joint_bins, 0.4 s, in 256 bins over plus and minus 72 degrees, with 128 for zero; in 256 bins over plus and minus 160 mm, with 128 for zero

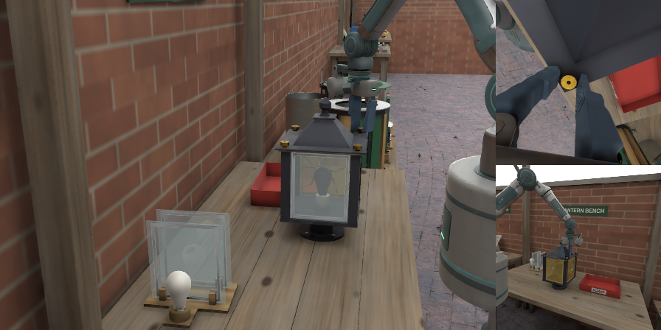R joints 42 35 101 0 44 81, 448 -369 306, 0 0 -100, 84 -55 0, 32. Torso joints 301. Base. Camera 166 1273 684, 35 -89 -29, -93 -36 -1

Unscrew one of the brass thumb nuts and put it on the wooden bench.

130 127 130 128 128 214 92 128 128 128 128
